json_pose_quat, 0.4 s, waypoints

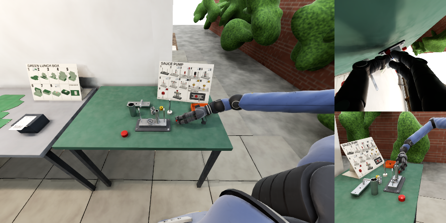R 621 -304 44, 29 87 -40, -74 47 48, 0, tips 0 -11 176, 15 10 178, -15 7 177. Camera 132 -38 611, 69 -26 -67, -36 -93 0
{"arm": {"position": [0.621, -0.304, 0.044], "rotation": [0.340, -0.285, 0.786, 0.430], "gripper": 0.000, "thumb": [0.000, -0.011, 0.176], "index": [0.015, 0.010, 0.178], "middle": [-0.015, 0.007, 0.177]}}

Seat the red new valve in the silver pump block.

{"arm": {"position": [0.621, -0.304, 0.041], "rotation": [0.340, -0.284, 0.787, 0.430], "thumb": [0.000, -0.007, 0.175], "index": [0.015, 0.005, 0.176]}}
